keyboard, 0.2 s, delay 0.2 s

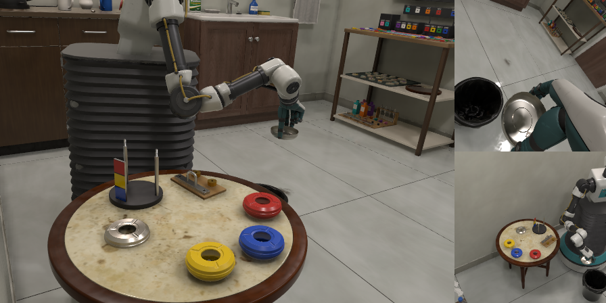R 228 438 1293, 1 100 1, 41 -1 91, 92, tips 15 -8 124, 23 100 126, 6 99 126, -10 42 56, -22 42 51. Base. Camera 1030, 2 38 93, 100 -6 0

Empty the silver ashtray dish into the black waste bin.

> a5 f14 w10 e1 x15
